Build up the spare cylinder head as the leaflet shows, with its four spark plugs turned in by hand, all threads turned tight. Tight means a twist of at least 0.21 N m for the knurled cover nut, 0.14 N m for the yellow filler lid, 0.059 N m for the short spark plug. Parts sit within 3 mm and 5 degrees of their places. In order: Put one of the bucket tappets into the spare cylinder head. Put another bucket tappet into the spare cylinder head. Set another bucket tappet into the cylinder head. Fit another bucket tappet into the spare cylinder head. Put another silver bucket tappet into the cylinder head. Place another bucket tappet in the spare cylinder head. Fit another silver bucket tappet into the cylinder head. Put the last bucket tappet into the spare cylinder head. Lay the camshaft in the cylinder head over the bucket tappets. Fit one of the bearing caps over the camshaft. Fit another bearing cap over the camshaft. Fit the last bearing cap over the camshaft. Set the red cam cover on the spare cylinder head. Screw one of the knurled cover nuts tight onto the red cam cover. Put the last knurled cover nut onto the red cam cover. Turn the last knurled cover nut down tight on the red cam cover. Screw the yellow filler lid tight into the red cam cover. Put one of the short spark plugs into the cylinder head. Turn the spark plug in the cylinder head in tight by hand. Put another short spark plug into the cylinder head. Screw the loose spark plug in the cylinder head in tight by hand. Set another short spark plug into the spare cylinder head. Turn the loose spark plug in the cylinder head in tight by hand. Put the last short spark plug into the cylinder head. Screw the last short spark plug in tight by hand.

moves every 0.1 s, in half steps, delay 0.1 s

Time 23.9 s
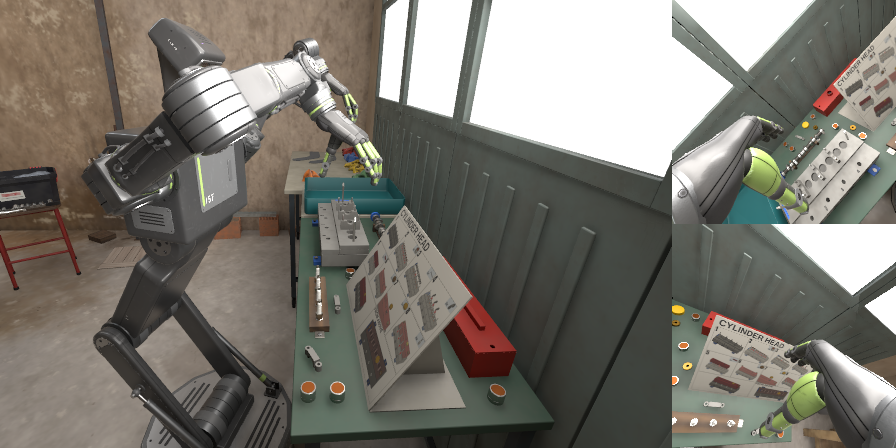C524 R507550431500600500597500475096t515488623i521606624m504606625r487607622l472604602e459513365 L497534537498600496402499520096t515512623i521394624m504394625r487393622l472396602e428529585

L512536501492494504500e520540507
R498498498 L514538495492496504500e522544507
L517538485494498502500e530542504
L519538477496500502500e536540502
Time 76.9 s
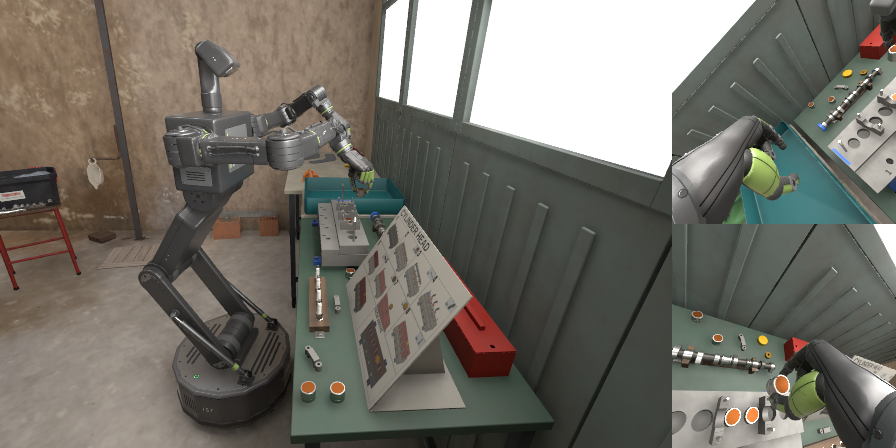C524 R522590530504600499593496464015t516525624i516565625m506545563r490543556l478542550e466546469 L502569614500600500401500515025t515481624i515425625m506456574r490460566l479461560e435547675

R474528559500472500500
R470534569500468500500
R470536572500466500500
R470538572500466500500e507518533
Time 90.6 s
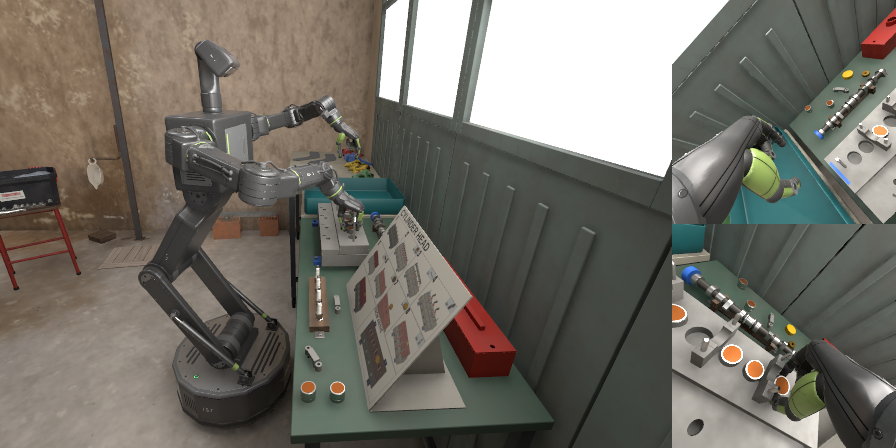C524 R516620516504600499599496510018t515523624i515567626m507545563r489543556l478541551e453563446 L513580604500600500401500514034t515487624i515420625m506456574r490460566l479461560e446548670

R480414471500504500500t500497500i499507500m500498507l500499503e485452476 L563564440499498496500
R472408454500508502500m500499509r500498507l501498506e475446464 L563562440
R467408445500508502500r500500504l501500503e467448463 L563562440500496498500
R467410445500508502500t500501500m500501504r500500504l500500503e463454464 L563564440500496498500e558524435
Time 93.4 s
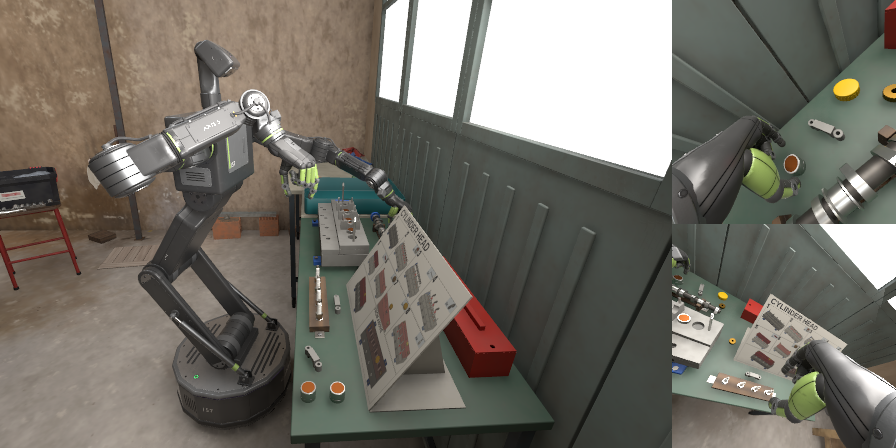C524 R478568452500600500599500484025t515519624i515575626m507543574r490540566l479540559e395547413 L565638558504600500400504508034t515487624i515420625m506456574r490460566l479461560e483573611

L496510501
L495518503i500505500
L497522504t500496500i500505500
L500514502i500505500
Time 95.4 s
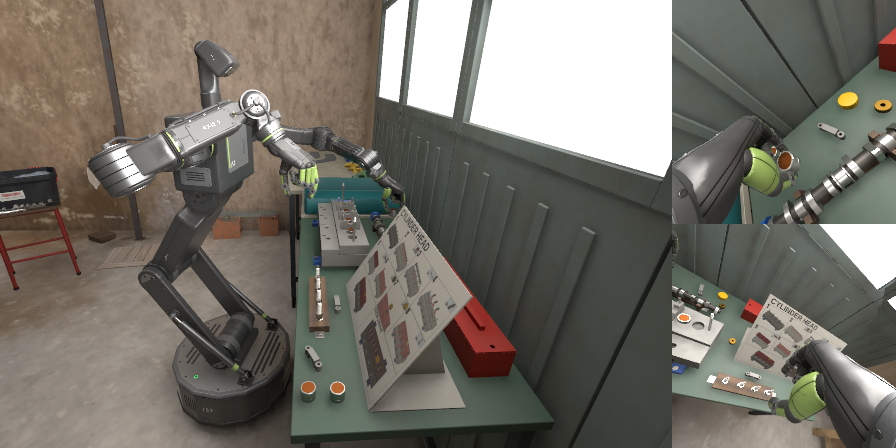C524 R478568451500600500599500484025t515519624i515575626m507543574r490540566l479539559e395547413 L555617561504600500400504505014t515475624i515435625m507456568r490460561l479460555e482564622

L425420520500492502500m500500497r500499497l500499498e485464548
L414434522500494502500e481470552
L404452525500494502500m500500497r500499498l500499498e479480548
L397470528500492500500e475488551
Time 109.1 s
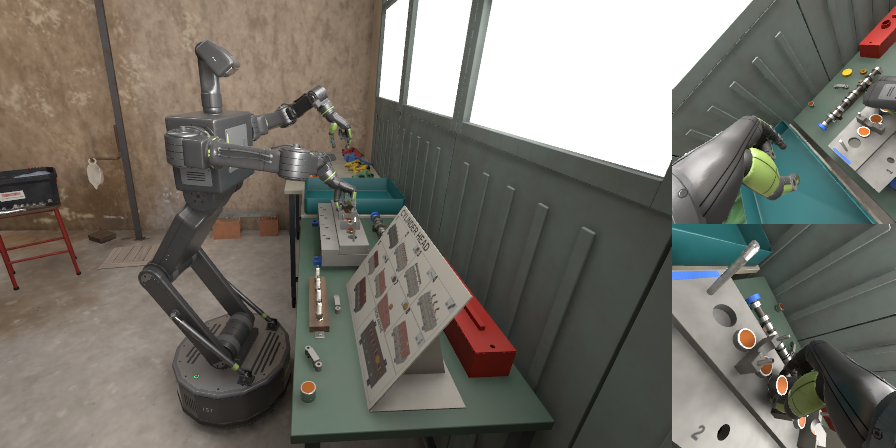C524 R512620551513593466596497526014t517525625i515565626m507545563r490543556l478542551e469559486 L503569614500600500401500515025t515481624i515425625m506457574r490460566l479461559e435548675

hold
Rt500509498i501491498
Rt501500500i500499500
Rt500498500i500502500
Rt500496500i500504500
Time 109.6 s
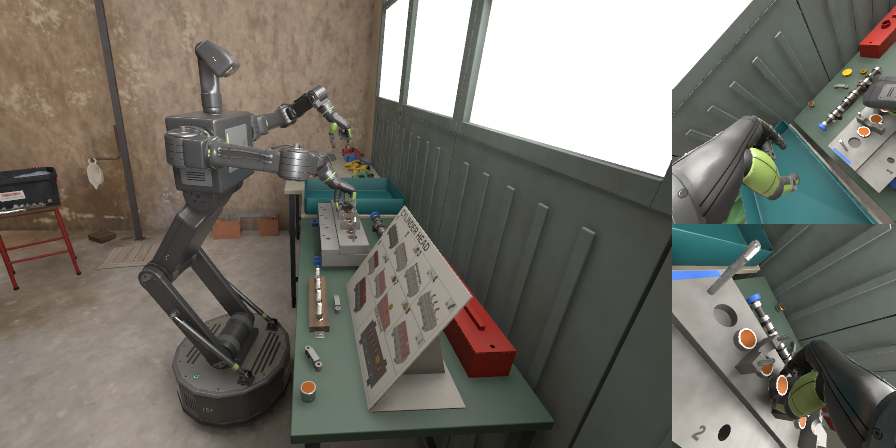C524 R512620551512593466596497526016t517525625i515567626m507545563r490543556l478542551e469559486 L503569614500600500401500516025t515481624i515425625m506457574r490460566l479461559e435548675

Rt500490500i500511499m500500502r500499502l500499501
Rt499484499i500515499m500500506r500496504l500500503
Rt499484499i500511499m500498507r500499505l501498504
Ri500504500m499499507r500499503l501498506
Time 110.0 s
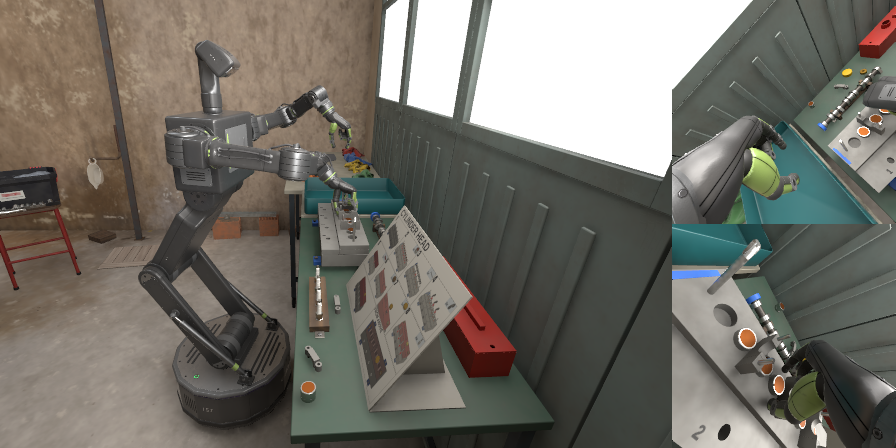C524 R512620551512593466596497526029t516516625i515576626m507544565r490542557l478541552e469559486 L503569614500600500401500516025t515481624i515425625m506457574r490460566l479461559e435548675

Rt499501500m499500505r500501505
Rt500505500m500500504l500499504
Rt500506501
Rr500500502
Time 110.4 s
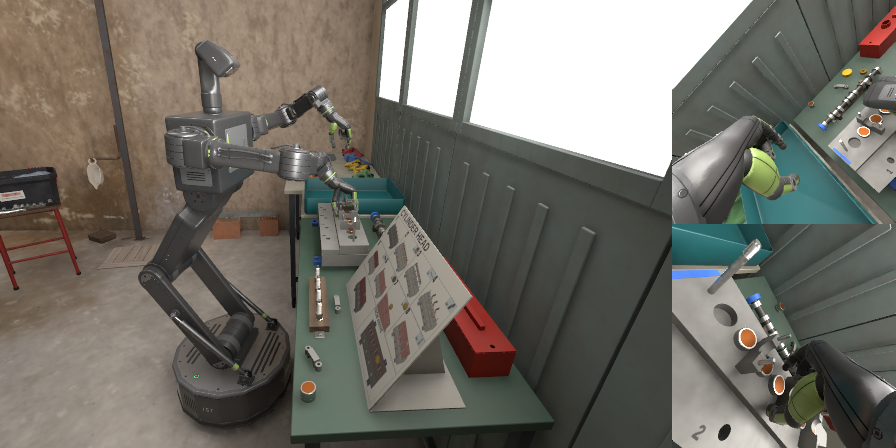C524 R512620551513593466596497526036t515511624i515580626m506543573r490541564l478539559e469559486 L503569614500600500401500516025t515481624i515425625m506457574r490460566l479461559e435548675

hold
Rr500499501
R498480500t500501500r500499501
R498448498
R499418496
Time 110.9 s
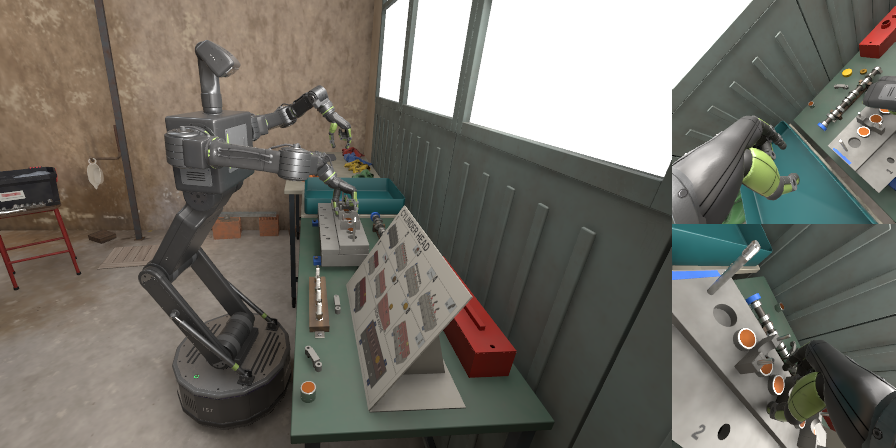C524 R512618551512593466596497526034t515513625i515580626m507543574r490541565l478539559e469558486 L503569614500600500401500516025t515481624i515425625m506457574r490460566l479461559e435548675

R497400495e500446498
R493402477e497440481
R492422444
R488450415
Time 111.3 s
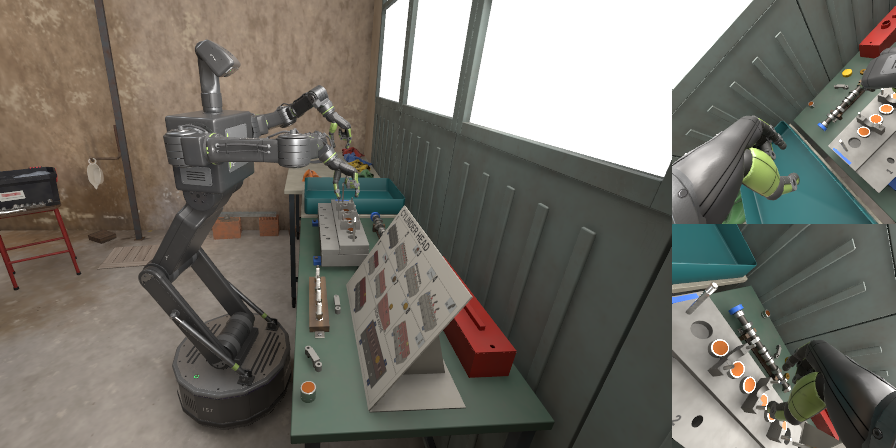C524 R512602551513593466596496527033t515513625i515580626m507543574r490540566l478539559e469547483 L503569614500600500401500516025t515481624i515425625m506457574r490460566l479461559e435548675

R486476397
R485494389
R485500391e459496403
R483500393
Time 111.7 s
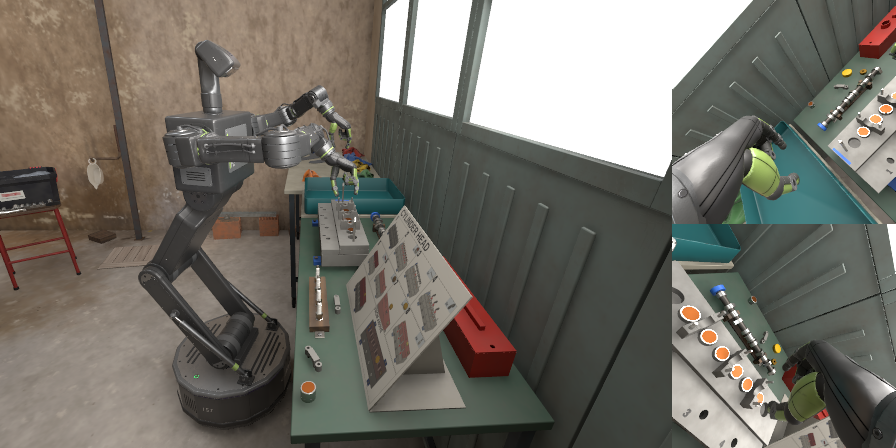C524 R510593532513593466596496526033t515513625i515580626m507543574r490540566l478539559e463545462 L503569614500600500401500516025t515481624i515425625m506457574r490460566l479461559e435548675

R483498393
R485498393
R485498391502502500500
R485498391e422502422
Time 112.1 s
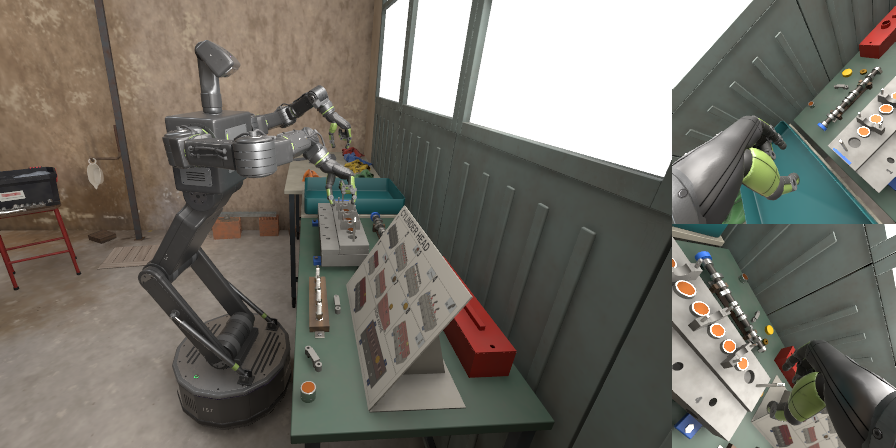C524 R507593508513593466596496527033t515513625i515580626m507543574r490540566l478539559e451545442 L503569614500600500401500516025t515481624i515425625m506457574r490460566l479461559e435548675

R485500389500500500500e415502428
R485498393e414504437
R485498393
R485498393
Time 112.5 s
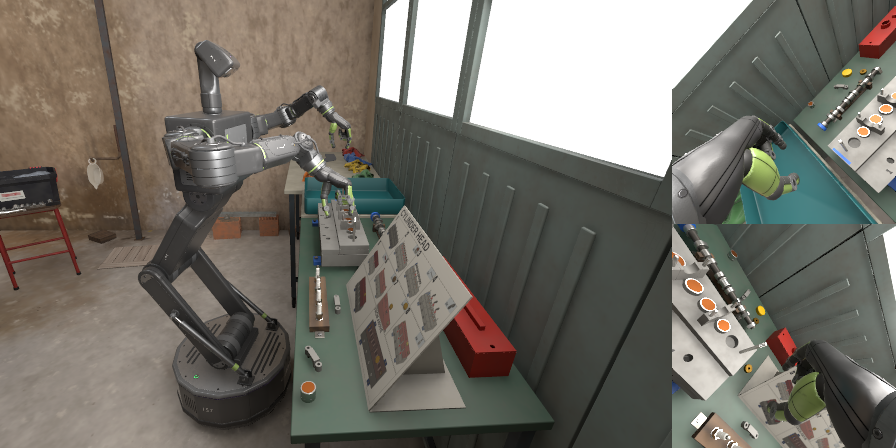C524 R504593484513593467596496526033t515513625i515580626m507543574r490540566l478539559e432546425 L503569614500600500401500516025t515481624i515425625m506457574r490460566l479461559e435548675

R485500391
R485502391
R487502393502500500500
R487506391e424506481
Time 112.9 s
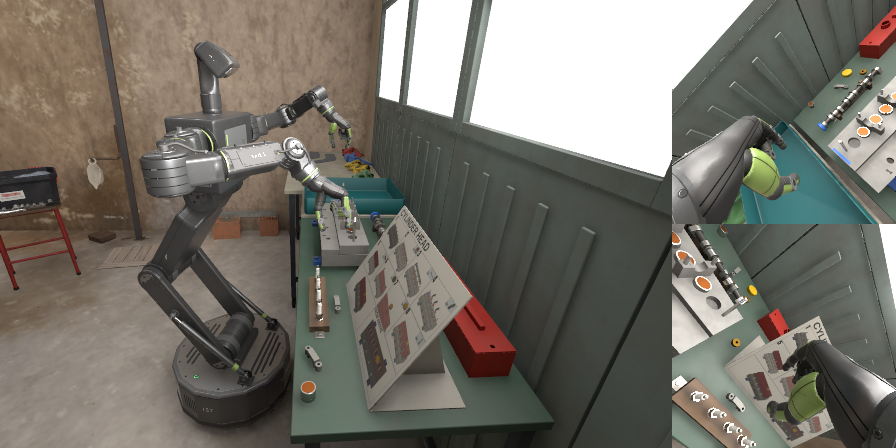C524 R500593457513593467596496526033t515513625i515580626m507543574r490540566l478539559e413549417 L502569614500600500401500516025t515481624i515425625m506457574r490460566l479461559e435548675

R486514395e433506487
R484524395e441508492
R486534399e452508495
R488538401
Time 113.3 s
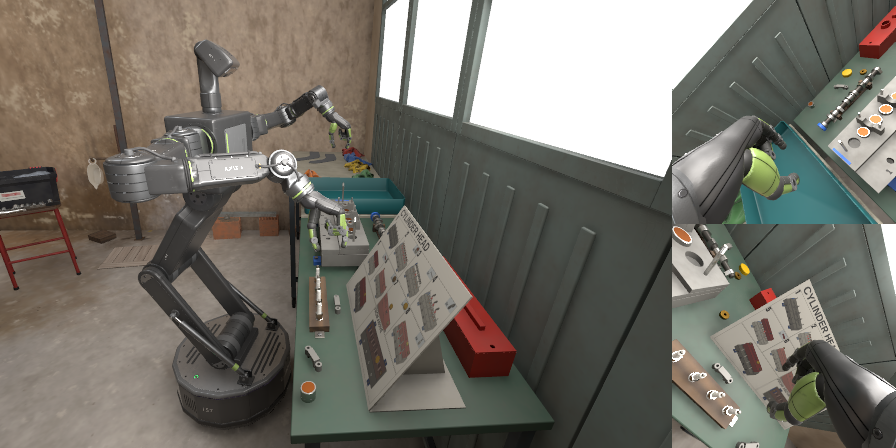C524 R498597434513594468596496526033t515513625i515580626m507543574r490540566l478539559e398551413 L503569614500600500401500516025t515481624i515425625m506457574r490460566l479461559e435548675

R487544403
R487550407
R486552409
R486554409500500498500
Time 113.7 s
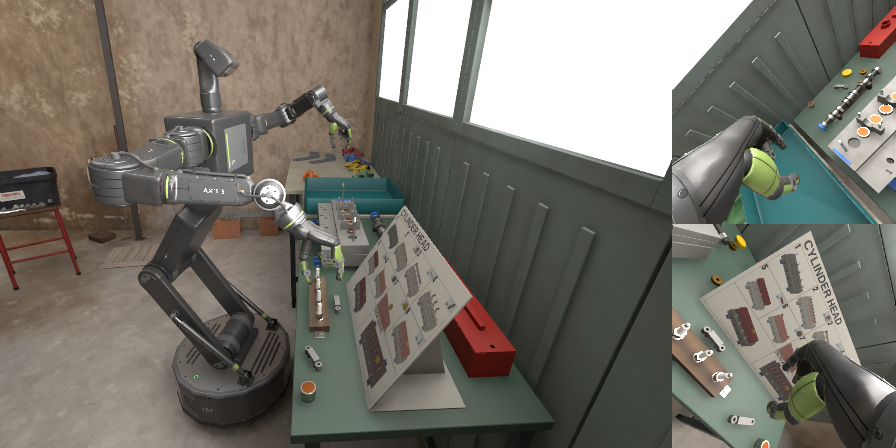C524 R495607412512594468596496526033t515513625i515580626m507543574r490540566l478539559e392553413 L503569614500600500401500516025t515481624i515425625m506457574r490460566l479461559e435548675

R486554409
R488554410500500500500
R488554410
R488556411
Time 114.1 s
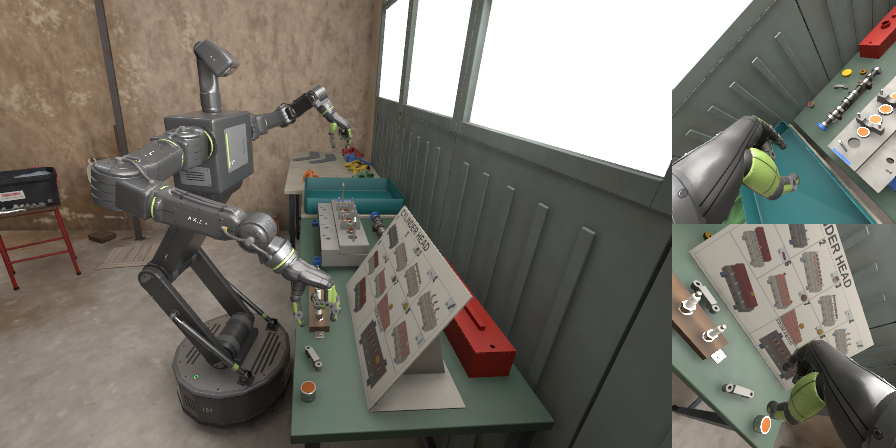C524 R493620392513594468597496526033t515513625i515580626m507543574r490540566l478539559e393555413 L502569614500600500401500516025t515481624i515425625m506457574r490460566l479461559e435548675

R488558413
R491556432500500498500
R495552465
R498540488e523518505
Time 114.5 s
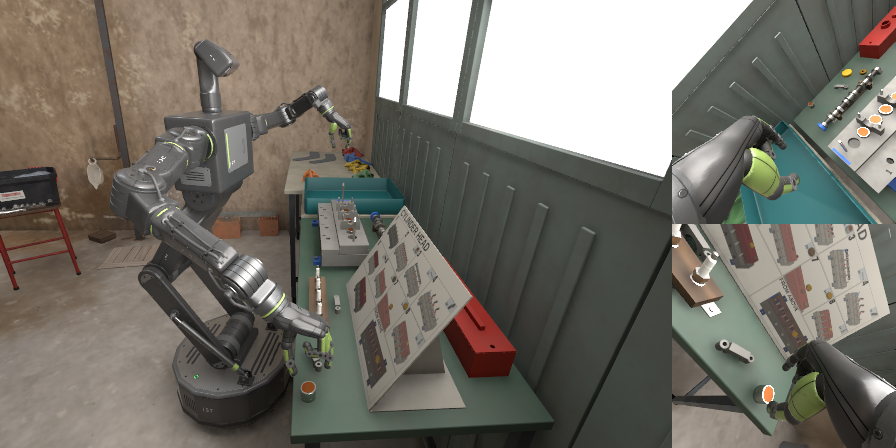C524 R491633374512594468597496525033t515513625i515580626m507543574r490540566l478539559e401560414 L503569614500600500401500516025t515481624i515425625m506457574r490460566l479461559e435548675

R498516498
hold
hold
hold
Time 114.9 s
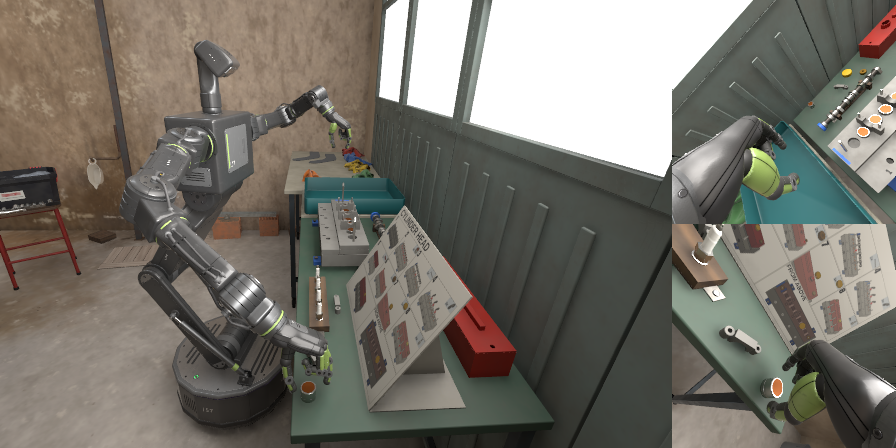C524 R490638372513594468597495525033t515513625i515580626m507543574r490540566l478539559e404563415 L502569614500600500401500516025t515481624i515425625m506457574r490460566l479461559e435548675

hold
hold
R501496506
hold
hold
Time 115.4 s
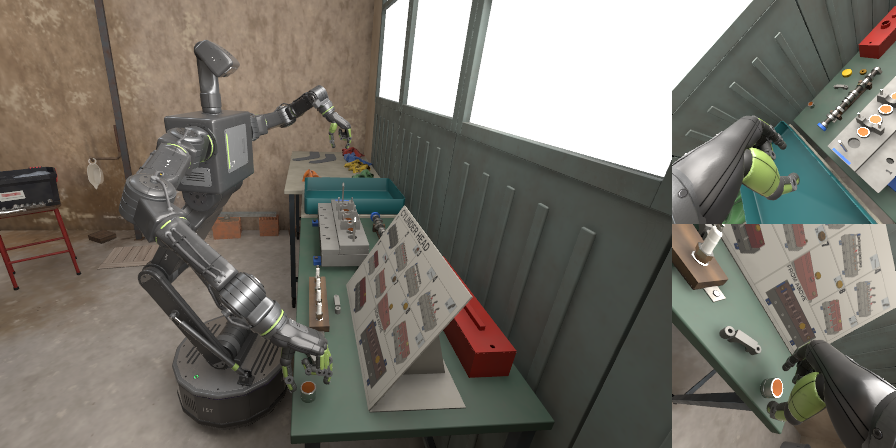C524 R491638372513594468597496526033t515513625i515580626m507543574r490540566l478539559e404563415 L503569614500600500401500516025t515481624i515425625m506457574r490460566l479461559e435548675

hold
R492500497t500505500i500495500
R489504494
R490510497i500495500
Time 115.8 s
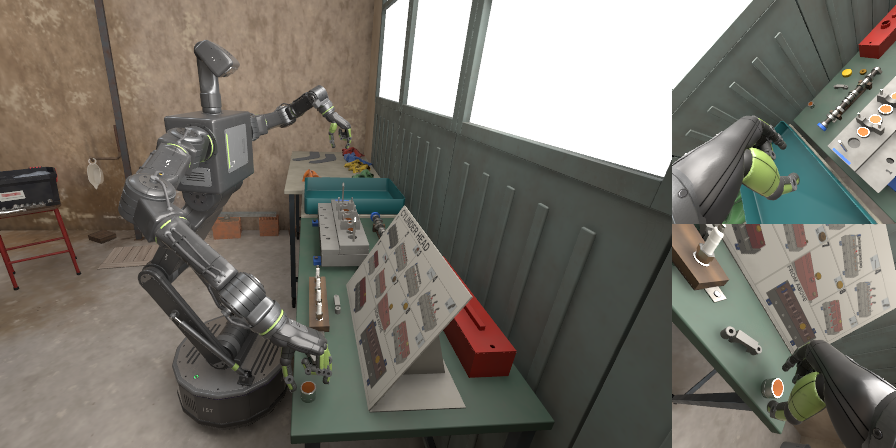C524 R490638372513594468597496526032t515514625i515579626m507543574r490540566l478539559e403563415 L503569614500600500401500516025t515481624i515425625m506457574r490460566l479461559e435548675

R496512499t500504500i500494500
Rt500504500i500494500
R500500502t500504500i500494500
Rt500505500i500494500
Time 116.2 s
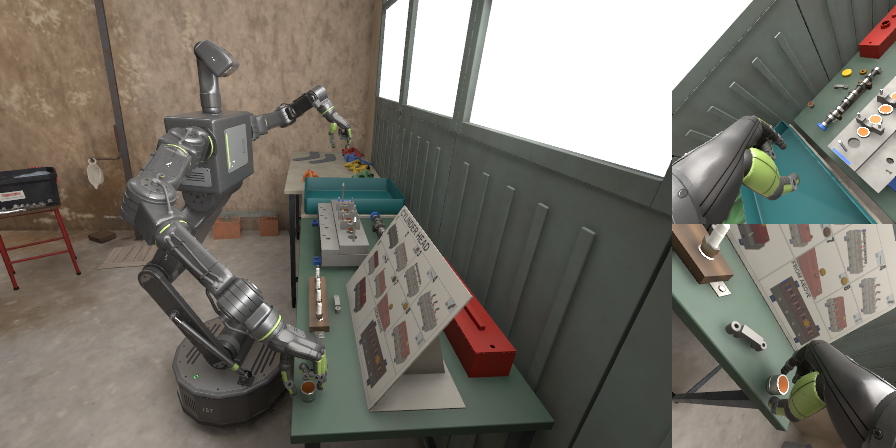C524 R489641371513594468597496526022t515520625i515571626m507543574r490540566l478539559e404564415 L503569614500600500401500516025t515481624i515425625m506457574r490460566l479461559e435548675

Rt500505500i500494500
Rt500505500i500493500
Rt500502500i500498500
Rt500507498i501492498
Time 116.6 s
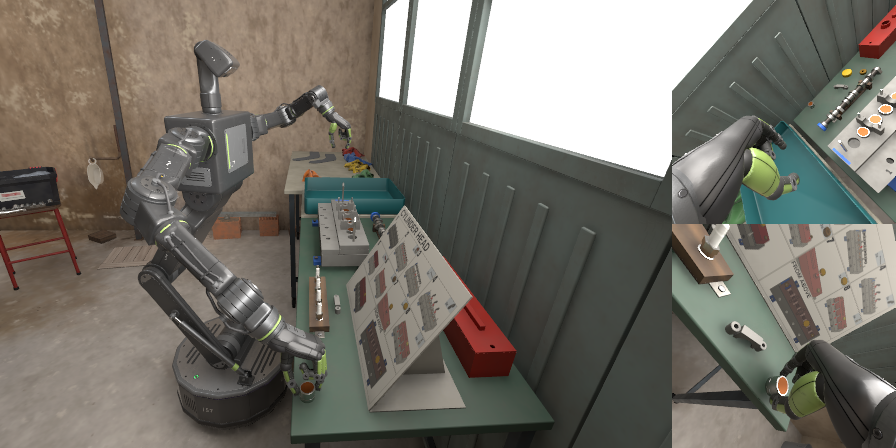C524 R489641371513594468597496526016t515524625i515566626m507543574r490540566l478539559e404564415 L502569614500600500401500516025t515481624i515425625m506457574r490460566l479461559e435548675

R498496502t501514497i502487496m500500497r500500497l501501498
R498494502t501518495i503482494
R498486502t501518495m500500497l501501497
R499464508500498500500t501519495i503482494m500500497r500500497
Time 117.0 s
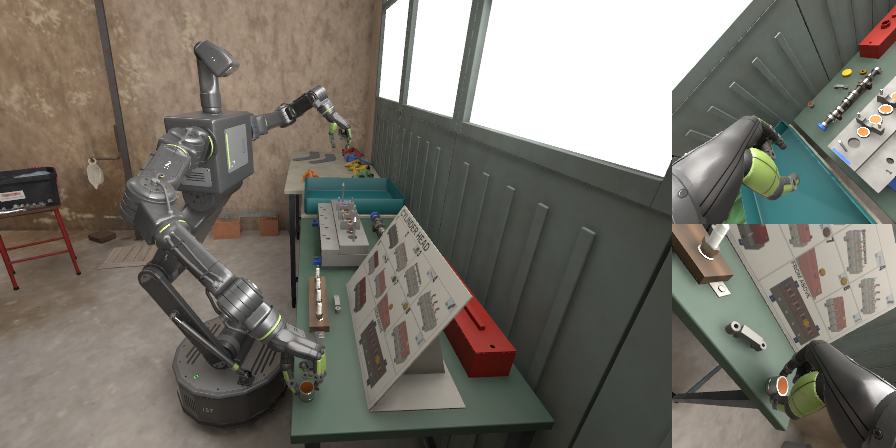C524 R489640371513594468597496526014t515525625i515565626m507543571r490540563l479540557e403564415 L503569614500600500401500516025t515481624i515425625m506457574r490460566l479461559e435548675

R497444520m500500497l500500498
R493440550500494500500m500500497r500500497l500500498
R489446581500490500500m500500497r500500497l500500498
R486452597500490500500
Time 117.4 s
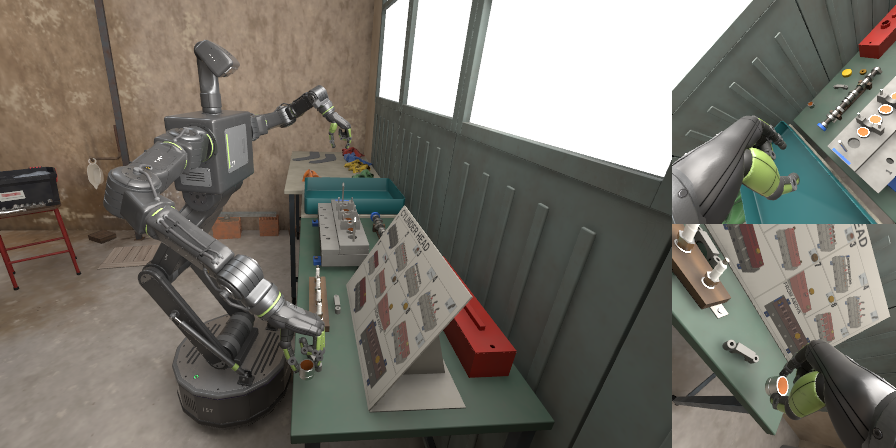C524 R489630379514594468596496529014t515525624i515565626m507543568r491540560l479540555e397559414 L503569614500600500401500516025t515481624i515425625m506457574r490460566l479461559e435548675

R488456603500490500500m500500497r499501497l500501498
R488458601500488500500
R490458602500488502500
R488460601500490502500m500501498r500501499l500501498
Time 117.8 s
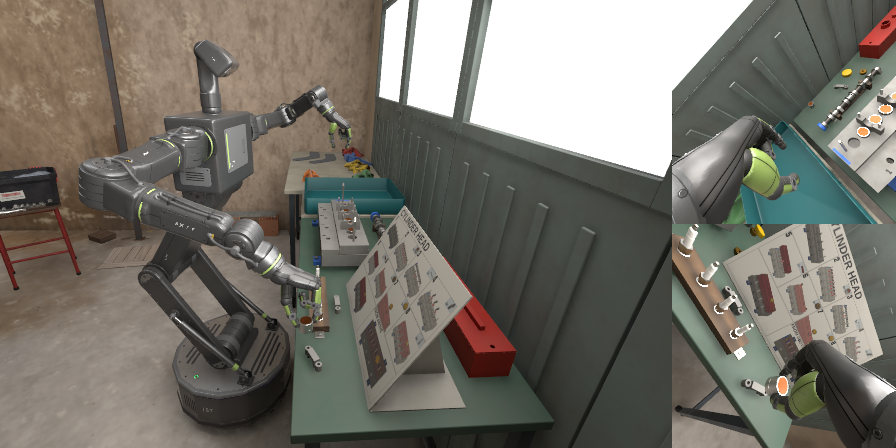C524 R486621400517594469593496537014t515525624i515565626m507543565r490541557l478541553e386554413 L502569614500600500401500516025t515481624i515425625m506457574r490460566l479461559e435548675

R488458603502490500500
R486460601502488500500
R488460599500488500500t502519495m500501499r500501499
R488460599500488500500
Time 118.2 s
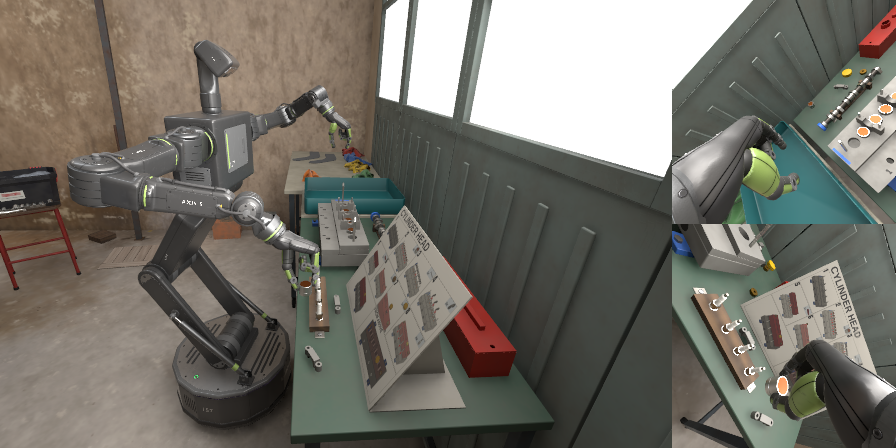C524 R484613423519594471589496545014t515525624i515565626m507544563r490542557l478542551e381553413 L502569614500600500401500516025t515481624i515425625m506457574r490460566l479461559e435548675

R490460602500488500500
R492462602500490500500
R496464602502490500500
R506468604502490500500
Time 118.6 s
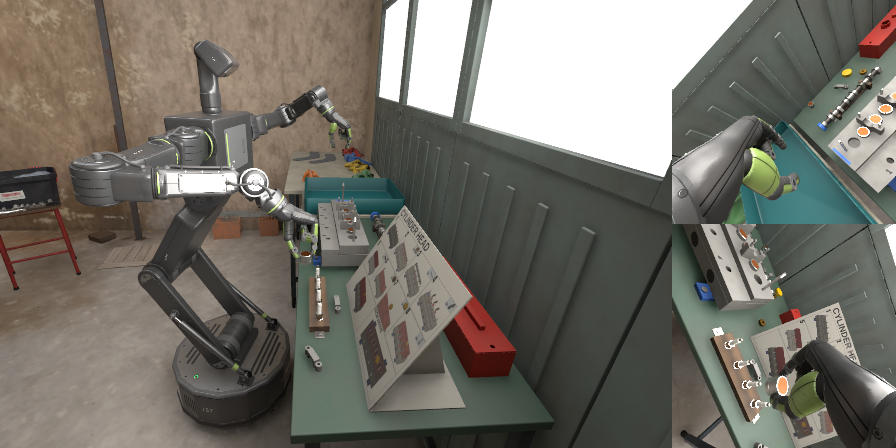C524 R482604445521594472586496551015t515525625i515565626m507545563r490542556l478542551e383553413 L502569614500600500401500516025t515481624i515425625m506457574r490460566l479461559e435548675

R514474603500492502500e575494500 Le500500498
R522482602500494502500e592490503
R531486599500496500500e604492510
R537492598e612498524
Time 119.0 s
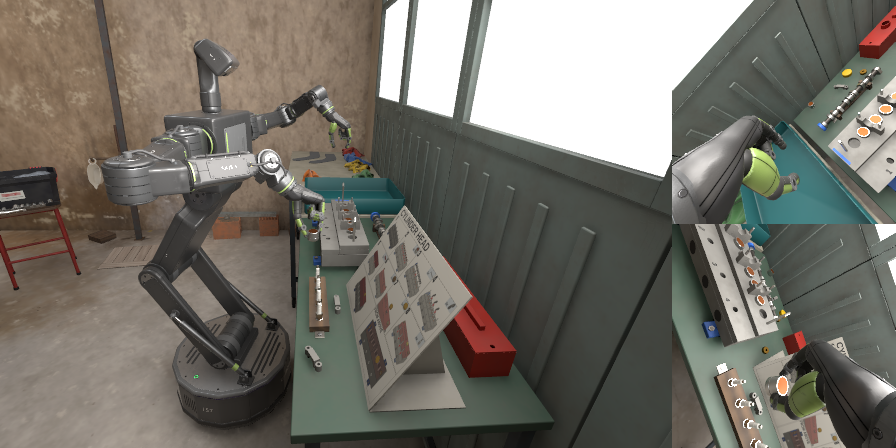C524 R486600467522594473583497556015t515525625i515565626m507545563r490542556l478542551e398552413 L503569614500600500401500516025t515481624i515425625m506457574r490460566l479461559e435548675

R543494599500498498500e617496533
R547496595e615498542
R549496594500498500500e610496552
R550500592e605500561 Le496494499
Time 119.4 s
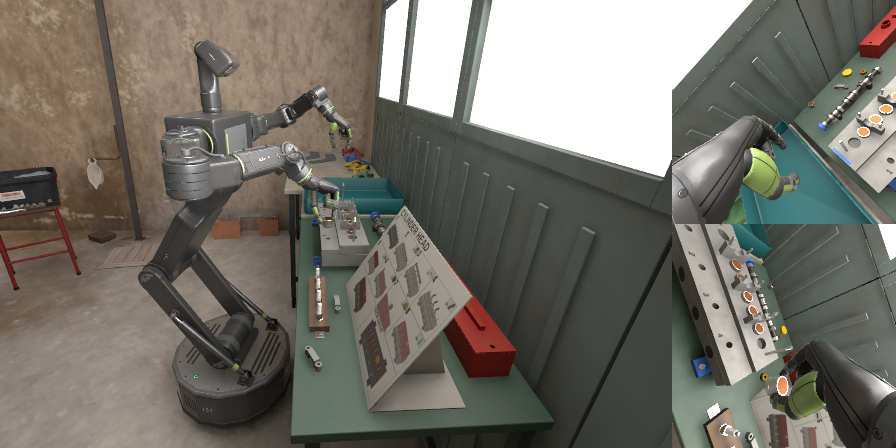C524 R497599489522594474582496557015t516525625i515565626m507545563r490542556l478542551e423551420 L503569614500600500401500516025t515481624i515425625m506457574r490460566l479461559e435548675

R552506588e594506564
R558526561e569518556
R560548531e546526543
R539554508e521528521 Le502504500
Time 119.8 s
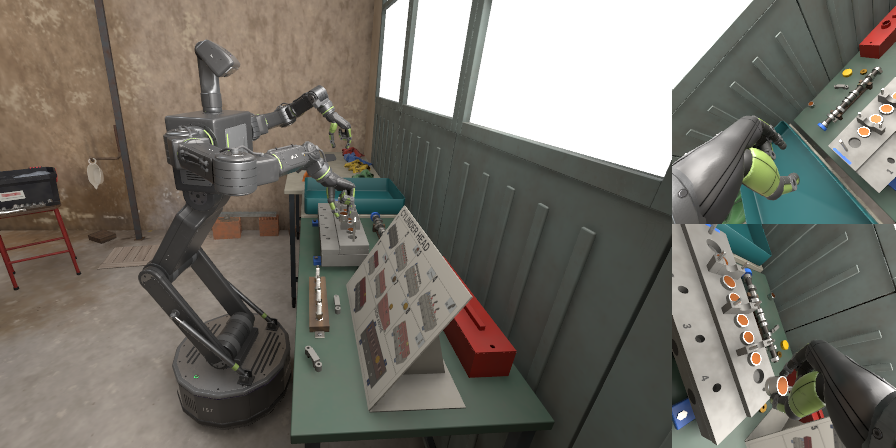C524 R509603505522594473582497557015t516525625i515565626m507545563r490542556l478542551e443553434 L503569614500600500401500516025t515481624i515425625m506457574r490460566l479461559e435547675

R512544498e505526507
R499526496e498514498
Re498504498
R498498498500498498500
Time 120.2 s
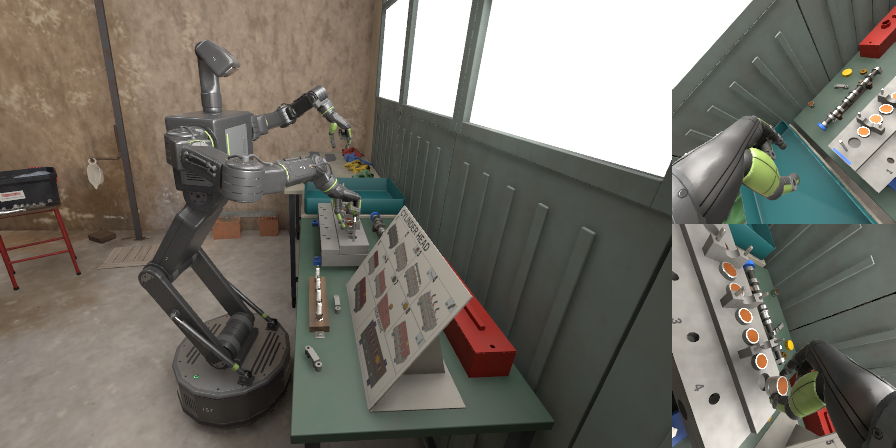C524 R513611506522594474582497558015t516525625i515565626m507545563r490542556l478542551e446557437 L503569614500600500401500516025t515481624i515425625m506457574r490460566l479461559e435548675

R498498498
hold
hold
hold
R497498495
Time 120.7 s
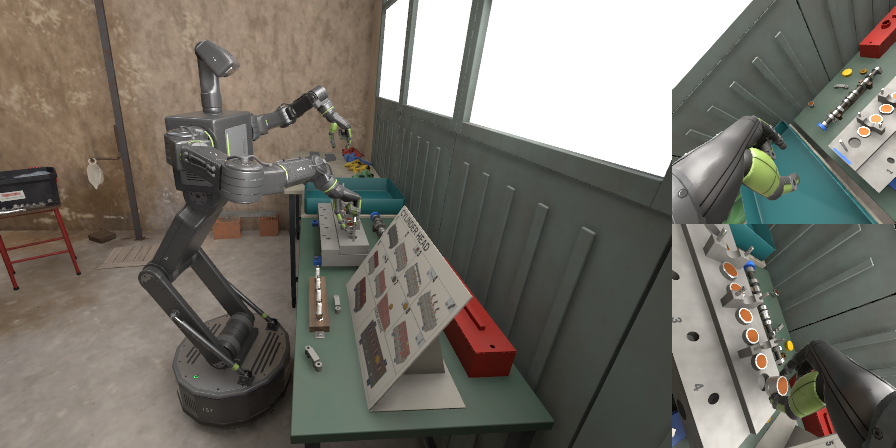C524 R513612506523594474581496558015t516525625i515565626m507545563r490542556l478542551e446558436 L503569614500600500401500516025t515481624i515425625m506457574r490460566l479461559e435548675

R495498495
hold
hold
hold
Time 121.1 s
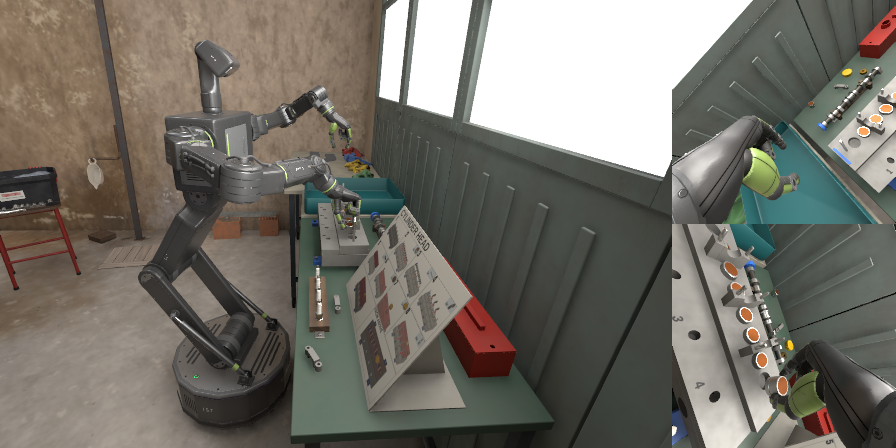C524 R513612505523594474581496558015t516525625i515565626m507545563r490542556l478542551e446558436 L503569614500600500401500516025t515481624i515425625m506457574r490460566l479461559e435548675

R510514503500502498500
R517528508
R511528508500500498500
R504522501
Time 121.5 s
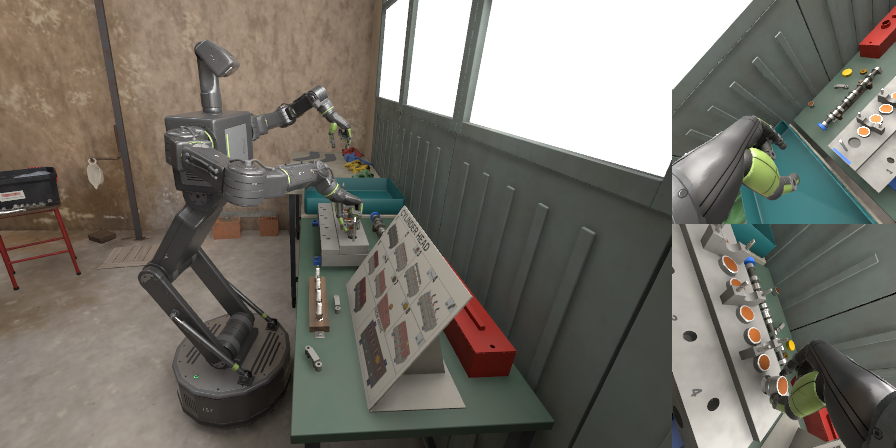C524 R515616506523594474582496558015t516525625i515565625m507545563r490542556l478542551e447560438 L503569614500600500401500515025t515481624i515425625m506457574r490460566l479461559e435548675

R498520500
R498516498
R498510498
hold
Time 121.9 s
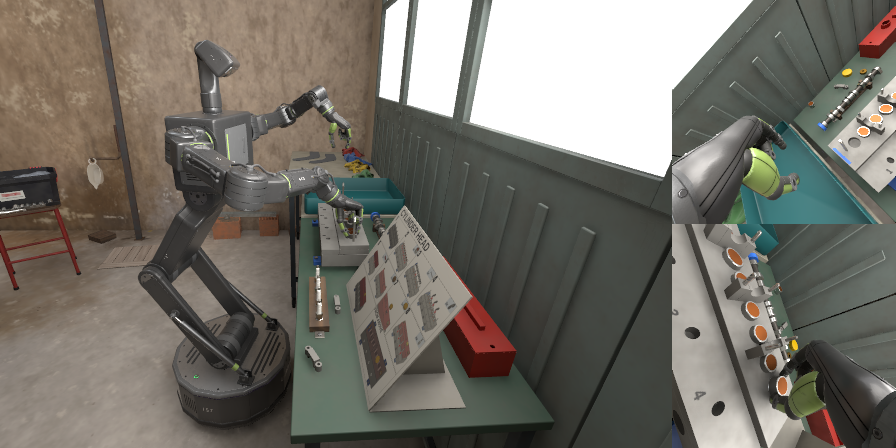C524 R516620507524593474581495558015t516525625i515564625m507545563r490542556l478542551e447563439 L502569614500600500401500516025t515481624i515425625m506457574r490460566l479461559e435548675

hold
R498500498
Rt502514496i502487496
Rt501505499i501496499
Rt500499500i500501500
